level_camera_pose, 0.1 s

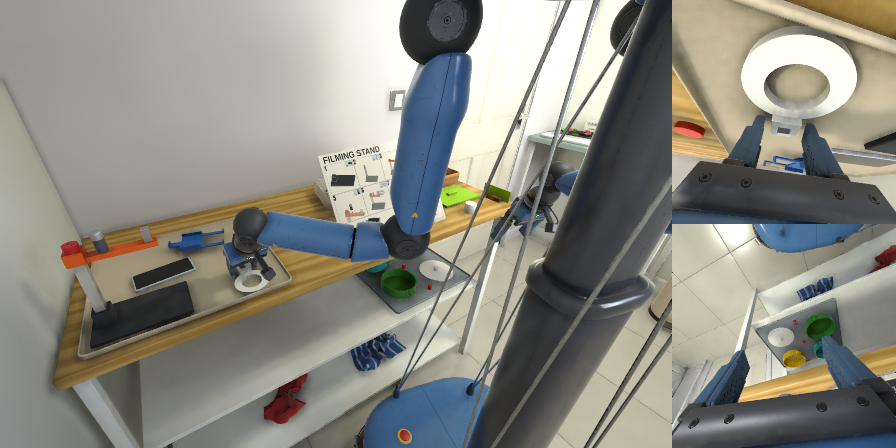R 515 496 797, -10 94 34, -96 0 -29, 94. L -257 510 674, -34 82 46, -81 -1 -58, 49. Base. Camera 538, -1 50 87, 100 1 0
R629624449490594534404500471094 L436628418466582546419499442049 B500500500

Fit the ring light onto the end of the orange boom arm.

L436628418466582546419499442041
